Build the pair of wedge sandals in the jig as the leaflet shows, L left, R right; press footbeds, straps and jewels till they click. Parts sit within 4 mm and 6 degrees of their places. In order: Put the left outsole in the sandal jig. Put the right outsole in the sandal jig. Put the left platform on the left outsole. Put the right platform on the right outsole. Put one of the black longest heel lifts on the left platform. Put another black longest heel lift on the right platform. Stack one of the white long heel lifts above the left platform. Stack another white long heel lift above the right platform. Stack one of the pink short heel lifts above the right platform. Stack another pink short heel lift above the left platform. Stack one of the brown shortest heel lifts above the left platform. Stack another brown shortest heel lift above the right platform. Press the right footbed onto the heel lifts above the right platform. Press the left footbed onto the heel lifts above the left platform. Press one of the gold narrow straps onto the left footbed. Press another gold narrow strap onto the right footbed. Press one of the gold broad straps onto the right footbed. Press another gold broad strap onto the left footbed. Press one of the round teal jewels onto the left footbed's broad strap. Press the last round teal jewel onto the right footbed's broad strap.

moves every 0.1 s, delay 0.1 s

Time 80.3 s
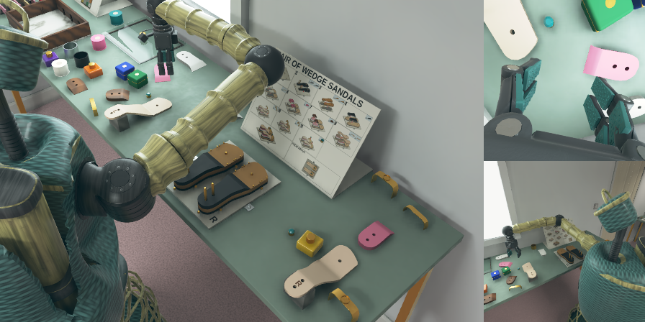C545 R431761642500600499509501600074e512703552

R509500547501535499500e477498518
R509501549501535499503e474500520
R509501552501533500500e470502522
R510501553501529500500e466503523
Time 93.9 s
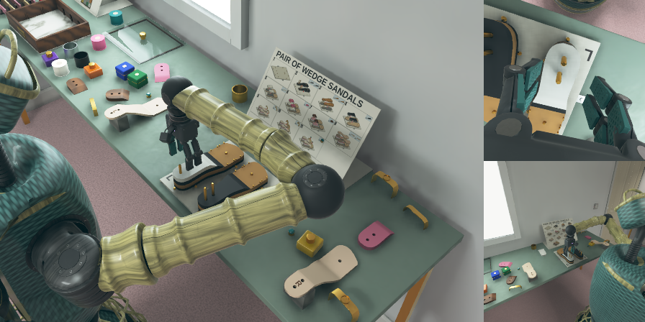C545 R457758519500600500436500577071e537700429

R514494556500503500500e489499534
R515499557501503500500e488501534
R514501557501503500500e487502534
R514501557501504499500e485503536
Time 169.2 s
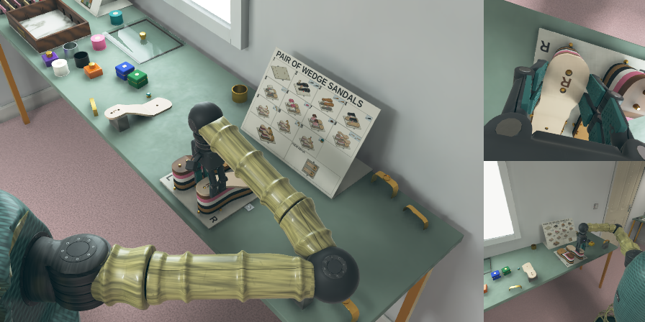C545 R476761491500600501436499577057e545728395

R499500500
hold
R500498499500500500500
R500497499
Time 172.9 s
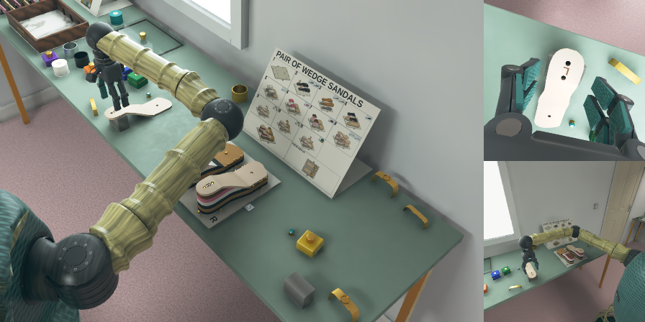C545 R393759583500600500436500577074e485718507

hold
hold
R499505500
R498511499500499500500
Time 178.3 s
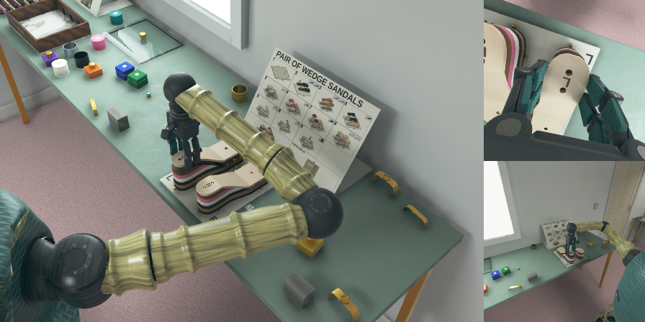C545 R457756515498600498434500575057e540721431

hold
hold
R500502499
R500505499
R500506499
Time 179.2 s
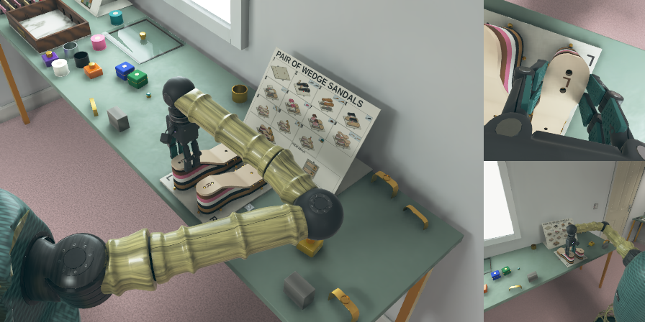C545 R457760514499600499435500576057e541722430

R499503499501500499500
hold
hold
hold
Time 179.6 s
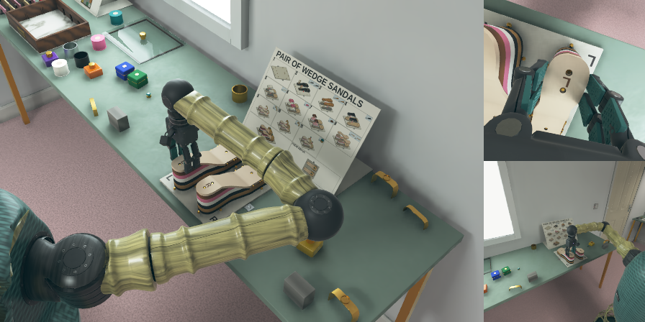C545 R456760514500600500435500576057e541722430

R499502500
R499503500
R499505500
R499508500
R499511500
R499513500
hold
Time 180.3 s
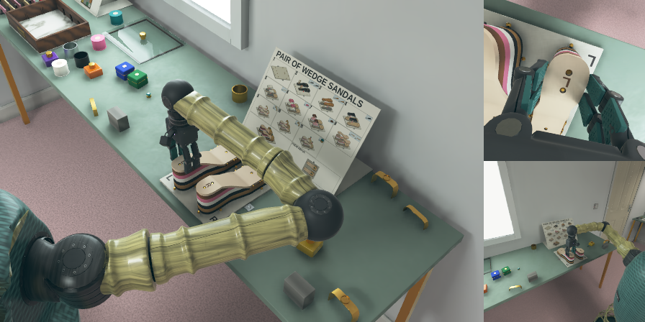C545 R456761514500600500435500576057e541722430

hold
R499506500
R499501500500500500514
R499500500
hold
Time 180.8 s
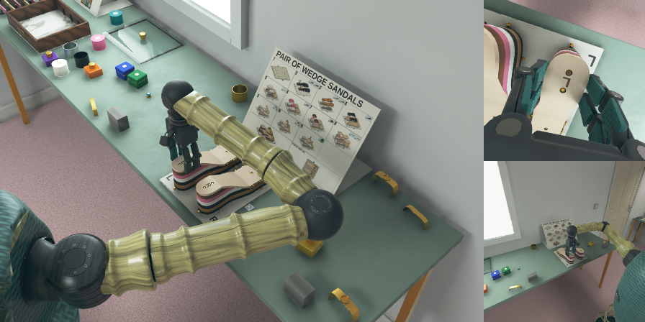C545 R456761514500600500435500576062e541722430

hold
R500498500
R500492500
R497485502e499499505
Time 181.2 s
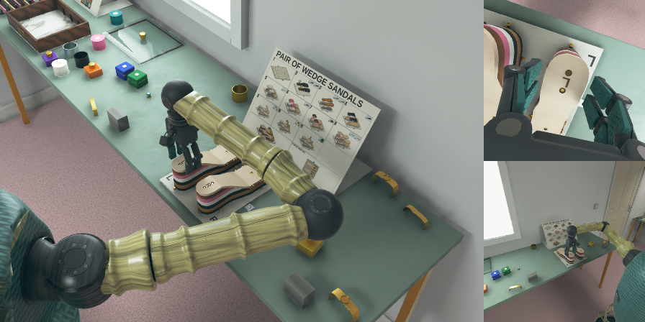C545 R456761514500600500435500576071e541722430

R485486513500498500500
R472491526500495500495
R463495536500490500500
R458498540500486500491e475494558
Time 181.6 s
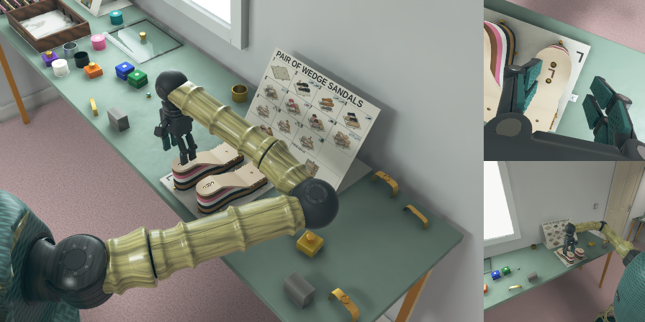C545 R450755520500600500432500574070e538720440

R457499541500483500500e472497558
R457501542500481500495e469496555
R456500542501479500500e467496552
R455500542501478500495e464495550
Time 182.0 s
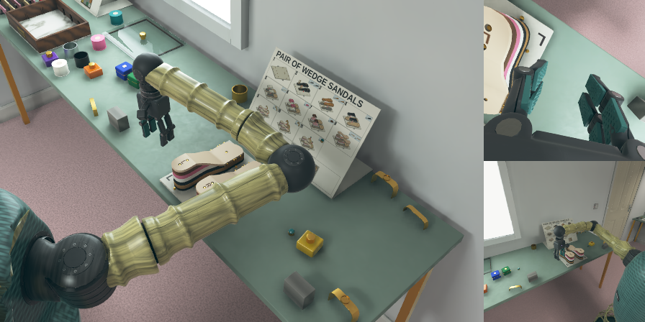C545 R433755538500600499416501555055e526717465

R455500542501477500500e463496547
R456500542501476501495e461497544
R457500542501477501500e460498541
R456500542501477500495e456500541
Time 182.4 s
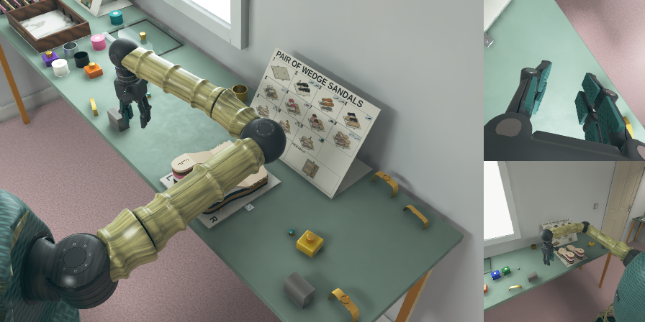C545 R411755559500600499402500519045e505715491

R456499542501477500500e455499538
R457499541501478500496e455499534
R457500542502480501500e453499532
R458501542502482501497e453501529
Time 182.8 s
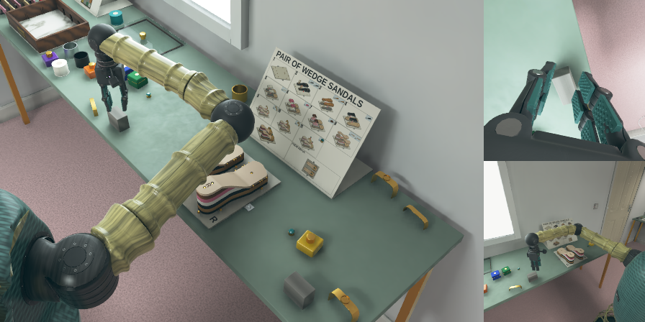C545 R392755578500600499401500485035e484715507

R459501540501484500500e451500527
R460503538501487500500e451500524
R465508534502493500500e457502519
R471513529502497500500e462505516
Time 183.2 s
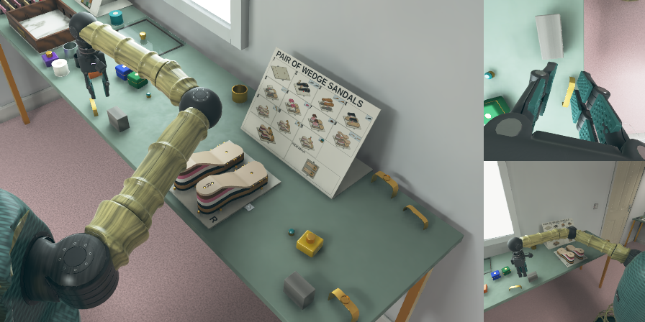C545 R377756593500600499406500466032e468715516

R478519522e472507511
R483523516e480510508
R492520509e491510504
R498515504e499509501
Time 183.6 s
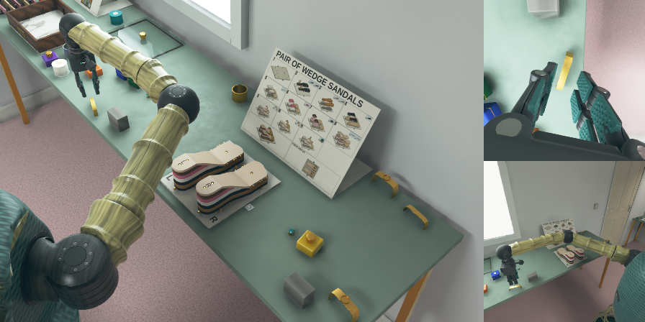C545 R366763604500600500407500463032e454718522

R501508501
hold
R500500500
hold
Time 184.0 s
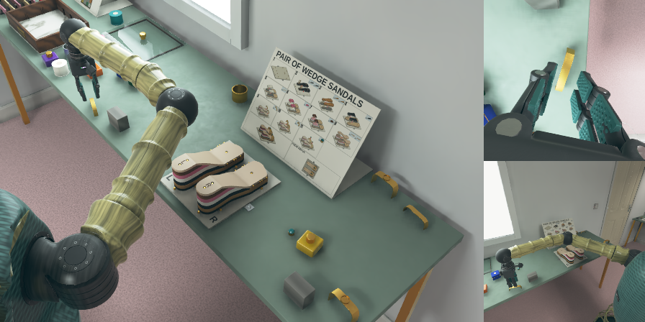C545 R366768605500600501407500463032e454720523

R501500500
hold
R501499499
R502499499
hold
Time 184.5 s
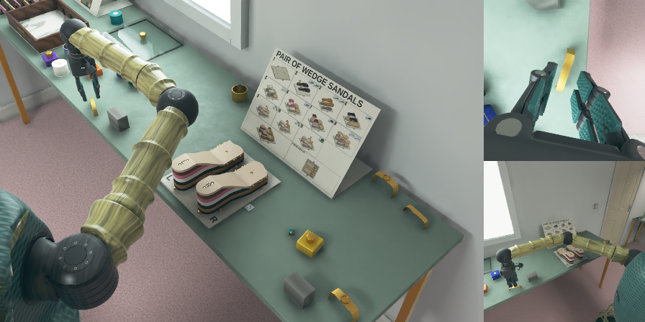C545 R366768605500600501407500463032e454720522

hold
hold
R499505500
R499511500
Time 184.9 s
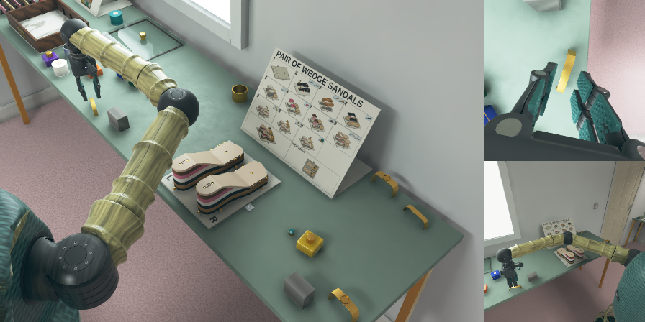C545 R366768604500600501407500463032e455720522

R499515500499500500500
R499516500
R499514500e499509501
R499511500e502510499
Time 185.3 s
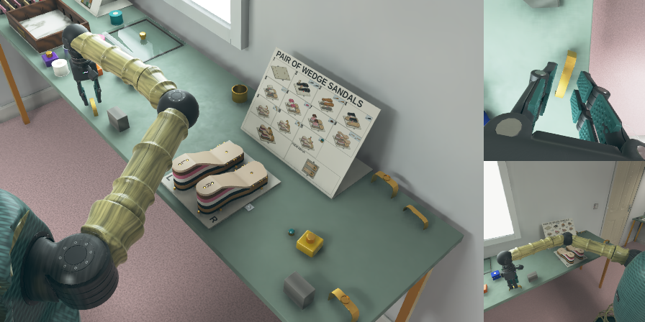C545 R366774605500600500407500463032e454723523

R500509500
R500506500
R499504499
hold
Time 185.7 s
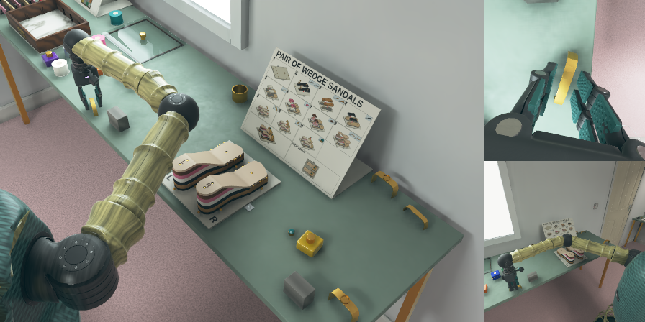C545 R366778605500600500407500463032e454725523

hold
R500499500500500500489
hold
hold
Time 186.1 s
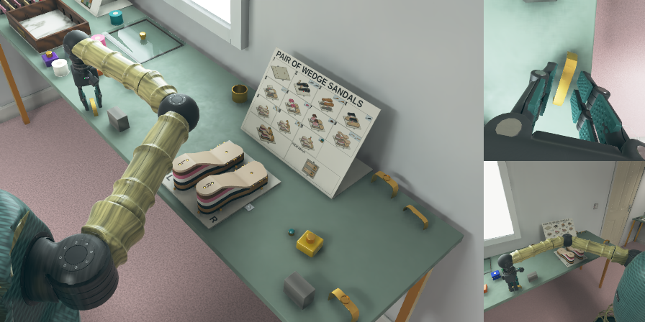C545 R366778604500600500407500463032e454725523

R500500500
R500500500500500500479
hold
hold
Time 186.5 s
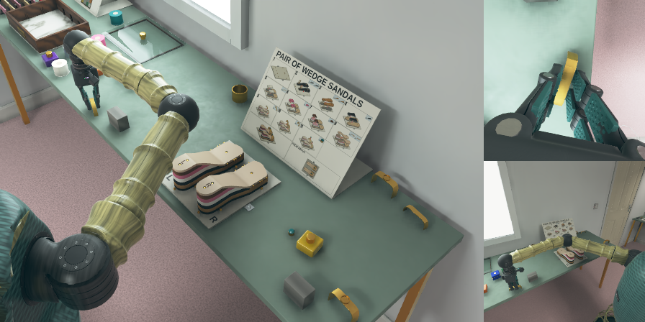C545 R366778605500600500407500463013e454725523

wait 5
R499500500
hold
hold
hold
R500491500501500500500
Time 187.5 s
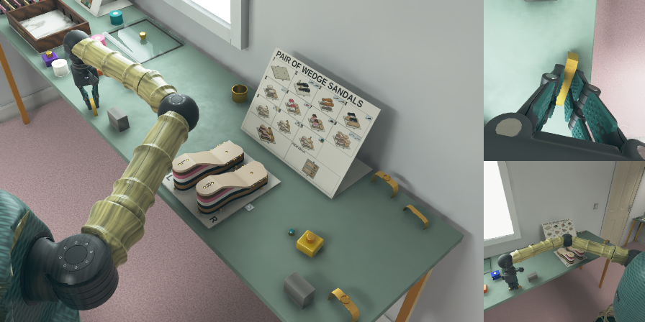C545 R366778605500600500407500463013e454725523

R501481499502500499500
R505468496502500498500e505483497
R513460492502500498500e512483495
R528461486502500499500e529481488
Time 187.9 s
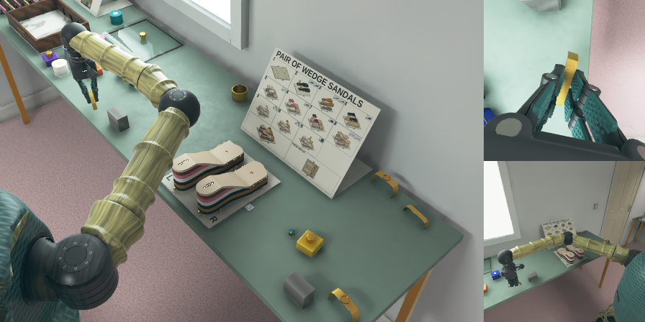C545 R369766603502600503407503463013e457718521

R540467479501500499500e540484483
R549477474501499499500e548489478
R553486473501497498500e550494475
R554493472501496498500e552498471
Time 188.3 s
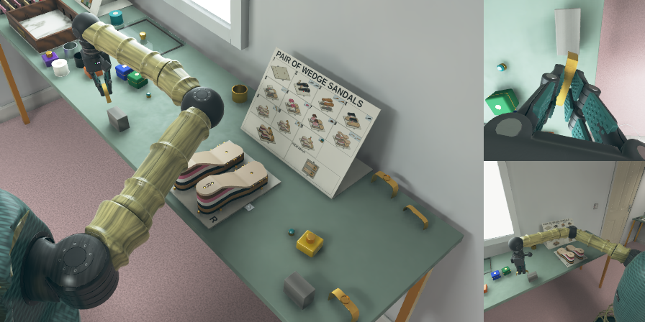C545 R386755594503600506408505462013e472714514

R555497472501496498500e550499469
R555499472501495498500e548500467
R556500471500494497500e547502464
R556501471500494497500e546505462
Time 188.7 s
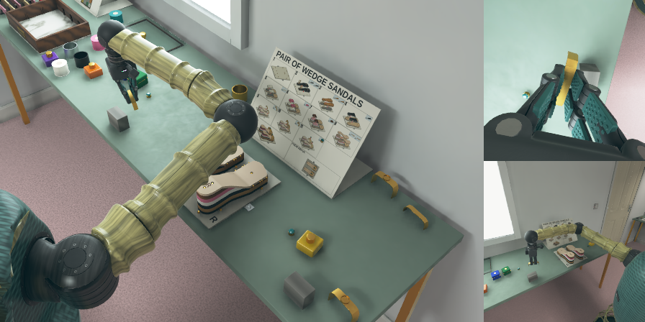C545 R413754580506599509411510455013e499713496

R556501471500494498500e544507460
R556501471501494498500e542506457
R555501471501494497500e539503455
R554500471500494497500e536503454
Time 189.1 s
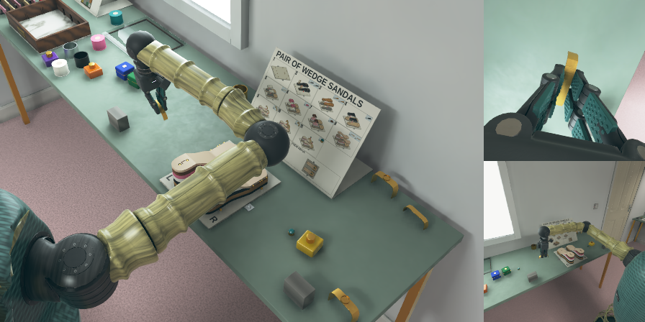C545 R434754568508599512415513448013e514715482

R554500471500494497500e534507453
R555500472501494497500e531507452
R555500472501495498500e529505449
R553501472501496498500e526508449
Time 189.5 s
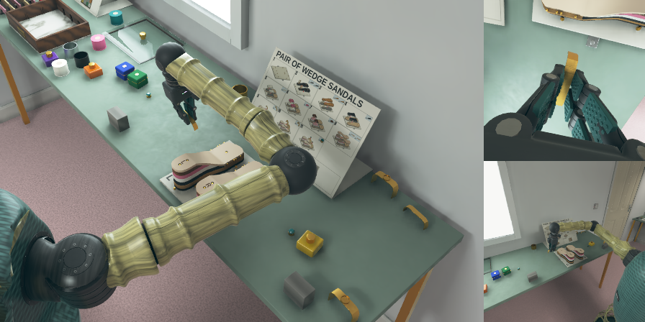C545 R458754555511598514421517441013e528718460

R551502473501496497500e522508451
R545505476501497497500e517508457
R539509479501499498500
R531516484501500498500
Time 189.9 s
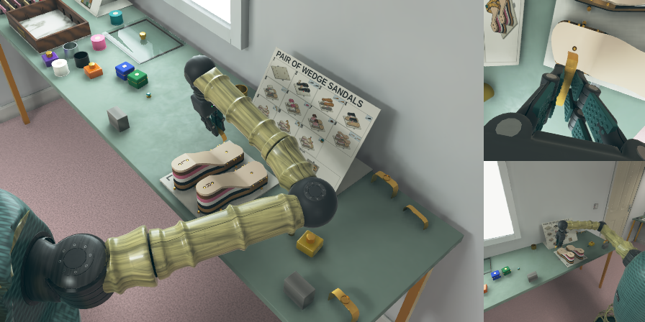C545 R481756543513598517425521438013e539722434

R523521489502500498500
R512520494502500498500
R504515497502500499500
R500508499501500499500
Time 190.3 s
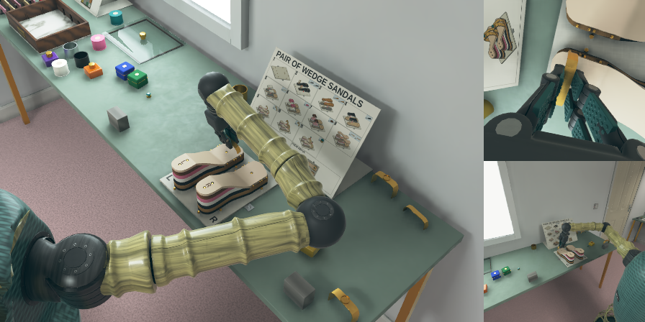C545 R488765539516597520425525438013e542725426

hold
hold
hold
R498499501
R498500501
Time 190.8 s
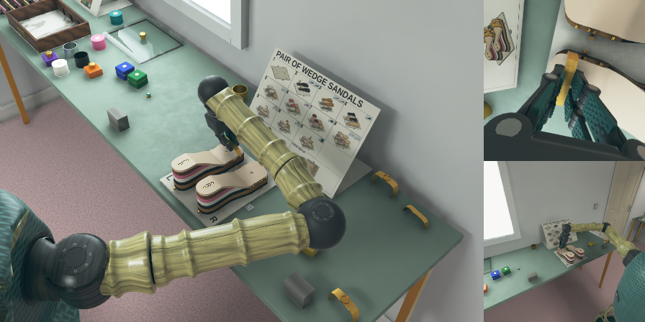C545 R488765539516597520425525438013e542725426

R498502501
R498504501
R499505501
R499504501
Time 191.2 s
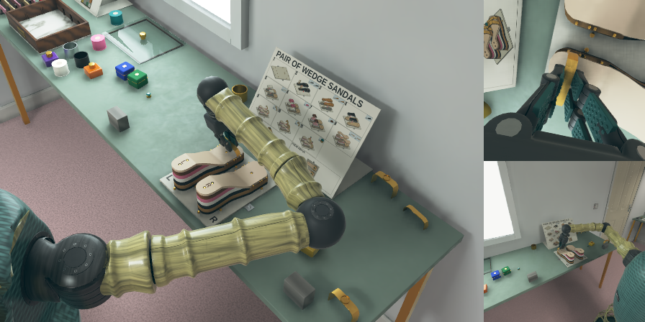C545 R487767540516597520426525438013e541725427

R498502501
R497501502
R497502502498500499500
R497504502496500497500
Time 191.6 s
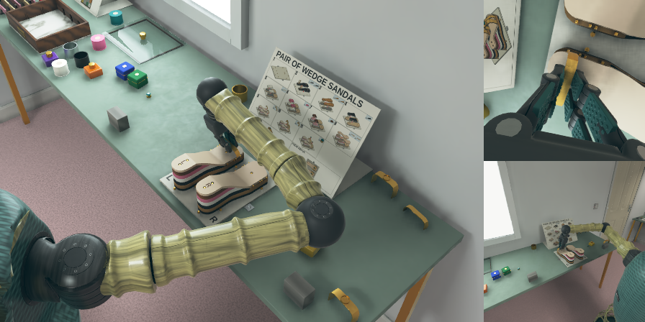C545 R487768540518597518426525438013e541725428

R496503501
R496501499499500501500
R499501500495500508500
R502502503491500513500
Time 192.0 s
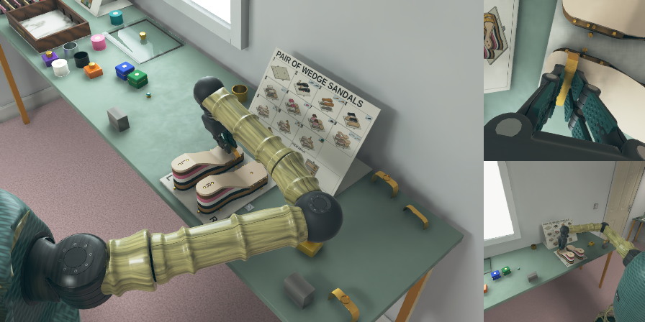C545 R487769540515598512425520437013e540724431

R502502504493500509500
hold
R499501501
hold
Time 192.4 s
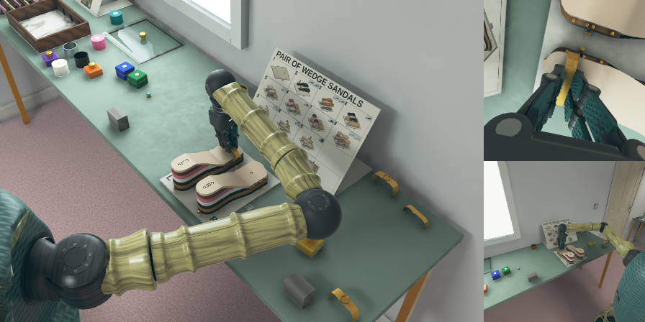C545 R487769541508600506424509436013e540724432

R500501501500500501500
R501502502497500504500e499506504
R502504503494500507500
R502507503496500505500
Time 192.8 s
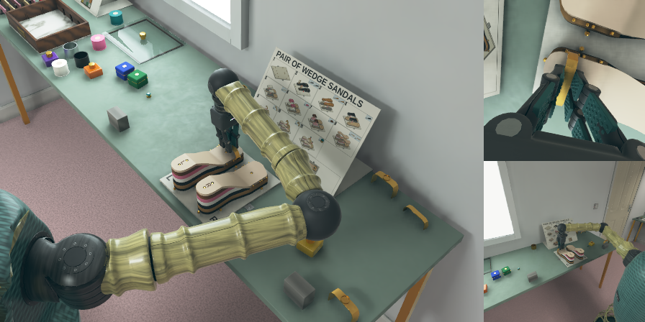C545 R488770541501600500424501436013e540726433

R501508502
R500510501
R500512501
hold
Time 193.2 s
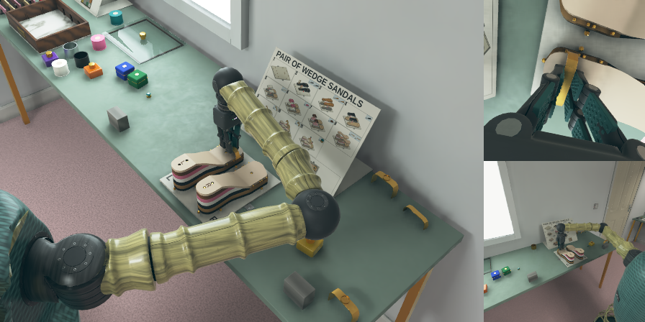C545 R488770542500600500424500436013e540726434

hold
R500505501
R499500501500500500514
R499499501
hold
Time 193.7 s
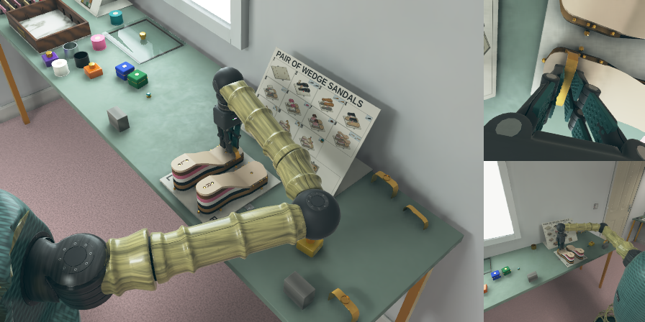C545 R488770542500600499424499436015e540726434

R500499500
R501498499
R500492500
R499485501
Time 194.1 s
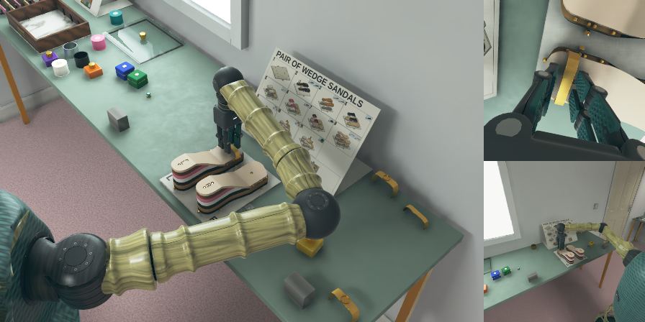C545 R488770542500600500424500436027e540726434

R499478509
R499475518
R499482525
R499492527
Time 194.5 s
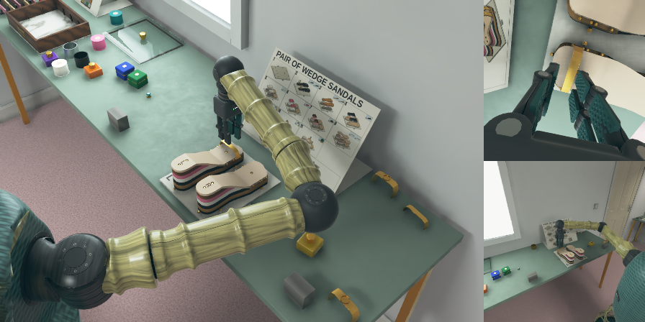C545 R489761546500600500424500436027e538723438

R499500521
R499503513e496504511
Re499503503
R499501502
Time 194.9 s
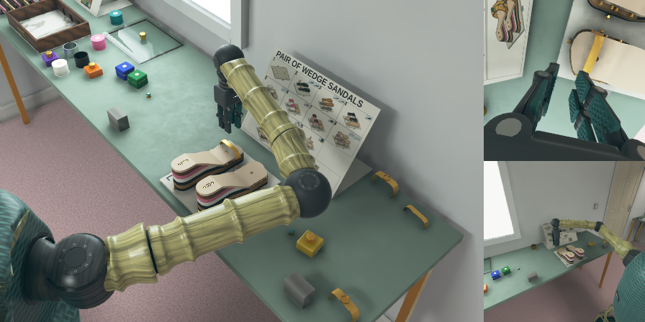C545 R489760555500600499424499436027e535722446

hold
hold
B500500499
B501500494
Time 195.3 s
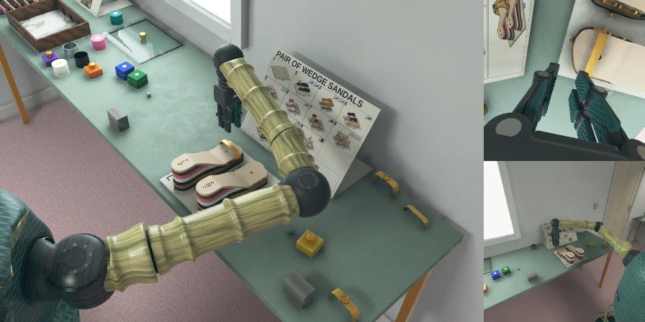C545 R488760556500600500424500436027e535722446

R499499499 B504500484
B508500472
R501500499 B511500461
B513499452
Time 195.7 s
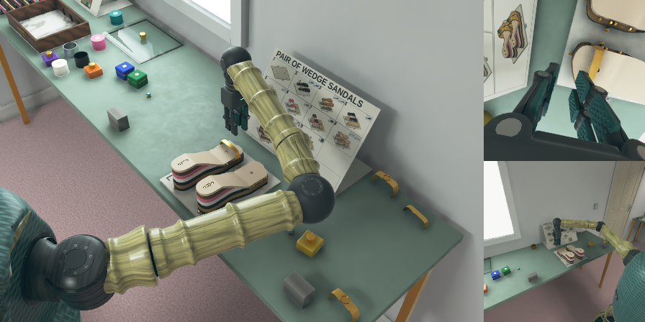C545 R496760551500600500421500439027e538722439

R501499499 B515499444
B518499437
R500500499 B519499431
B520499425
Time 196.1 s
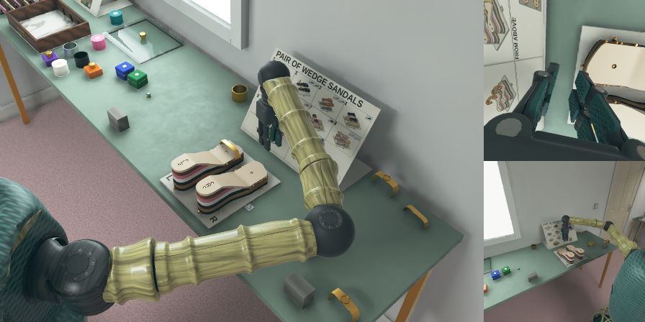C545 R527760528500600500410500456027e547722406

B521498423
B522498422
B521498425
B520499428
